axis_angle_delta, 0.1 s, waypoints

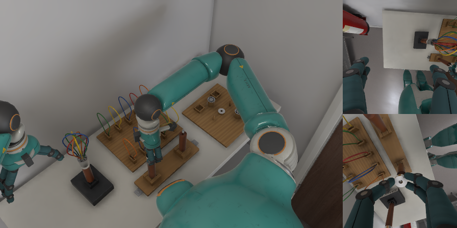R 354 -102 169, 1 2 -100, -92 39 0, 19, tips 0 -19 145, 12 17 146, -12 18 146. L 430 209 352, 2 1 -100, 0 -100 -1, 126, tips 0 75 145, 12 -74 147, -12 -74 147. Base. Camera -105 275 1155, 42 -43 -80, -72 -70 0

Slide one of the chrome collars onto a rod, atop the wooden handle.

right position: 0.0 0.0 -0.1; rotation: -0.99 0.13 0.09 0.7; gripper: 0.4; thumb: 0.0 0.5 -0.2; index: 0.0 -0.3 -0.1; middle: 0.0 -0.4 -0.1
left position: 0.0 0.0 -0.1
base: 0.0 0.1 0.0
